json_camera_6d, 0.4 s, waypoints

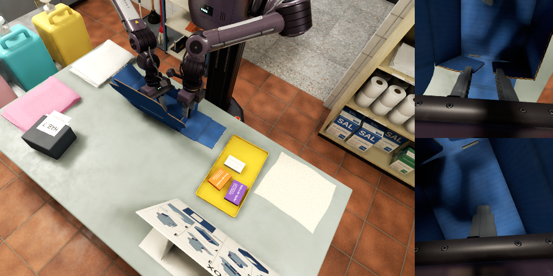R -182 -124 1086, 17 75 65, -75 52 -41, 0. L -74 -108 1013, -15 60 79, 49 -65 58, 37. Base. Camera 1749, 9 -52 -85
{"right": {"position": [-0.182, -0.124, 1.086], "rotation": [0.642, 0.414, -0.645, -0.748, 0.522, -0.409], "gripper": 0.000}, "left": {"position": [-0.074, -0.108, 1.013], "rotation": [-0.857, -0.475, 0.197, 0.492, -0.646, 0.583], "gripper": 0.037}, "base": [0.000, 0.000, 0.000]}

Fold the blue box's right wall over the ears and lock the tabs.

{"right": {"position": [-0.185, -0.117, 1.100], "rotation": [0.644, 0.427, -0.635, -0.748, 0.526, -0.405], "gripper": 0.000}, "left": {"position": [-0.076, -0.100, 1.031], "rotation": [-0.855, -0.478, 0.201, 0.496, -0.643, 0.584], "gripper": 0.022}, "base": [0.000, 0.000, 0.000]}
